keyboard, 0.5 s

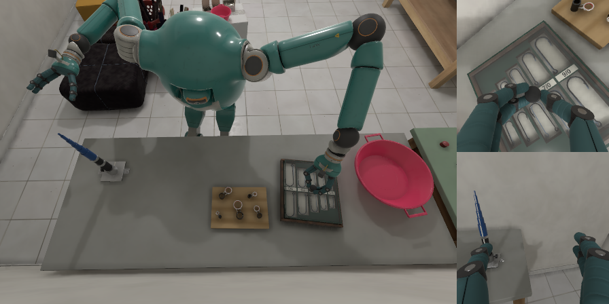R -659 581 532, -21 14 -97, -97 -12 19, 126, tips 0 -75 146, 12 74 147, -12 74 147. L 320 766 219, -19 88 -44, -73 18 66, 13, tips 0 18 145, 12 -14 146, -12 -11 146. Base. Camera 1567, -1 90 44, 100 1 0

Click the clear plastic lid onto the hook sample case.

L> a1 f14 x13
